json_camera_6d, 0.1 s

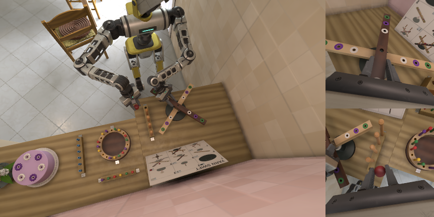R -161 -12 960, 22 56 79, -70 66 -27, 30. L 70 -40 1060, 62 61 49, -53 79 -31, 33. Base. Camera 1094, 6 -33 -94
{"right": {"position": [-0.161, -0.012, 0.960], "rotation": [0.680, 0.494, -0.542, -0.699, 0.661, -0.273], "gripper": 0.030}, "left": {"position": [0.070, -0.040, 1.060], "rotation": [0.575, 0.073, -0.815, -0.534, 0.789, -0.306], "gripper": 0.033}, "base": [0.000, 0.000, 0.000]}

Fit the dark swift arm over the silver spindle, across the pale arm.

{"right": {"position": [-0.161, -0.012, 0.959], "rotation": [0.680, 0.494, -0.542, -0.699, 0.661, -0.273], "gripper": 0.020}, "left": {"position": [0.068, -0.040, 1.063], "rotation": [0.571, 0.062, -0.819, -0.530, 0.790, -0.310], "gripper": 0.000}, "base": [0.000, 0.000, 0.000]}
